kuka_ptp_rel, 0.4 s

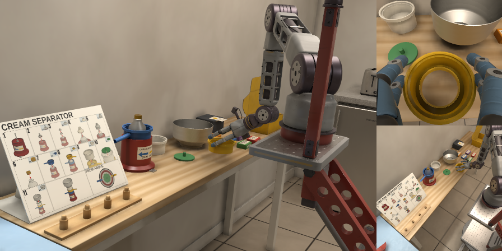R joints 52 63 120 -47 -57 86, 621 -333 94, 81 -4 -58, -4 -100 0, 93, tips 18 -57 150, 18 52 151, -18 66 148, -18 -66 148. Torso joints 582. Base. Camera -212 1382 624, 49 -84 -25, -85 -52 8

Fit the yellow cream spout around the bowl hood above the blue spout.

PTP_REL {A1 -10.34, A2 -8.18, A3 5.51, A4 9.18, A5 1.49, A6 2.72}
